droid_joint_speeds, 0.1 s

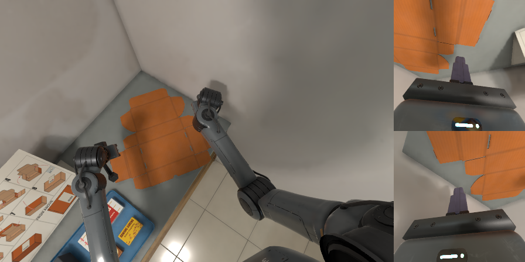R joints 14 -9 -4 84 44 -74 -35, 566 -218 132, 34 -3 -94, 9 100 0, 0. L joints 8 3 -5 92 -15 -79 16, 544 200 132, 34 -3 -94, 9 100 0, 0. Torso joints 610. Base. Head -26 69. Camera 210 -25 898, 33 -16 -93, -44 -90 0

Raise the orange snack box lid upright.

[0.01, 0.00, -0.02, -0.01, 0.03, 0.00, -0.01, 1.00, 0.02, 0.01, 0.01, -0.01, -0.08, 0.00, 0.07, 1.00, -0.016, 0.000, 0.000, 0.00, 0.00, 0.00]
